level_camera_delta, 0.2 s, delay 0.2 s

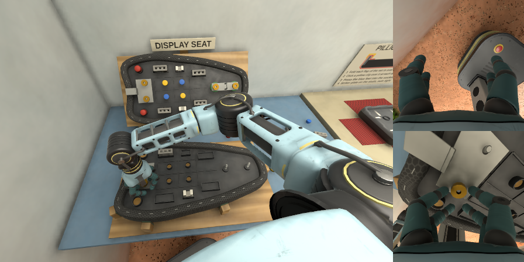R -182 564 216, 5 100 -7, 79 0 62, 33, tips 19 -24 130, 19 25 131, -19 15 128, -19 -15 128. L -284 967 -219, 0 100 0, 54 0 84, 112, tips 19 66 131, 19 -66 131, -19 -66 131, -19 66 131. Base. Head -29 50. Camera 1452, 0 77 64, 100 0 0

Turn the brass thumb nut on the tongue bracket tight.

R507499516500388500493t500503500i500497500m500503502r500496502 L500500500500500500500 B500500500
